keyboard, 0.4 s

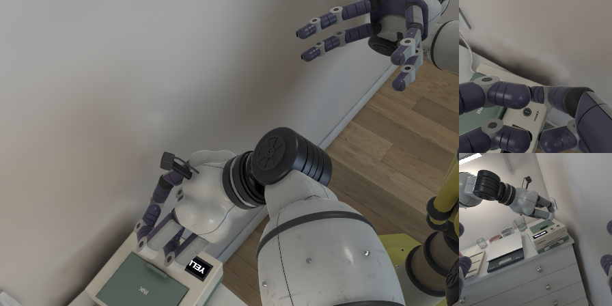R 250 568 670, -73 11 -67, -61 32 72, 202, tips 29 -117 235, 29 116 235, -29 116 235, -29 -116 235. L -145 714 376, -69 71 14, 20 0 98, 0, tips 0 0 234, 29 -18 173, -29 -18 173, -29 18 173. Camera 901, 0 80 59, 100 0 0

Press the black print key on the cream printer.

L> d54 r63 s12 i1 e2 j2
